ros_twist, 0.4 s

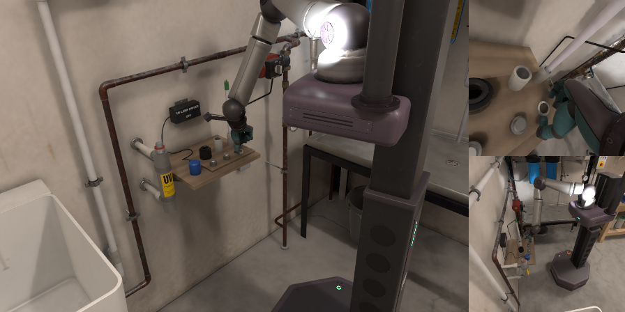R 508 -161 22, 0 0 -100, 42 -91 0, 27, tips 16 18 106, 16 75 107, 6 44 74, -10 40 66, -21 39 60. Base. Camera -236 842 663, 54 -70 -47, -81 -58 -6

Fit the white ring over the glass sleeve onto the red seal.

twist: {linear: {x: 0.000, y: -0.001, z: -0.030}, angular: {x: 0.00, y: 0.00, z: 0.00}}
gripper: {position: 0.027}
thumb: {thumb_x: 0.000, thumb_y: 0.000, thumb_z: 0.000}
index: {index_x: 0.000, index_y: 0.000, index_z: 0.000}
middle: {middle_x: 0.000, middle_y: 0.000, middle_z: 0.000}
ring: {ring_x: 0.000, ring_y: 0.000, ring_z: 0.000}
little: {little_x: 0.000, little_y: 0.000, little_z: 0.000}
cmd_vel: {linear: {x: 0.000, y: 0.000}, angular: {z: 0.000}}
